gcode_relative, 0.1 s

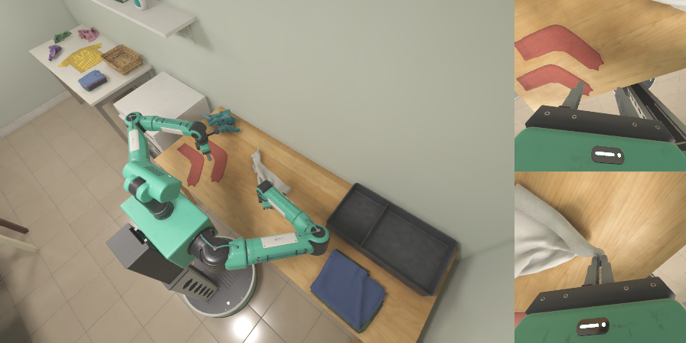R 466 -149 110, 0 -1 -100, -70 -71 0, 6. L 441 267 292, 0 -1 -100, -50 -87 1, 61. Base. Camera 59 -573 1415, 35 40 -84, 66 -75 -8

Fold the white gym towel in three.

T1 G91 G1 X1.0 Y5.9 Z-0.9 A0.4 B0.1 C-0.1 S7.3
M100 (base) -1.0 -6.2 0.0
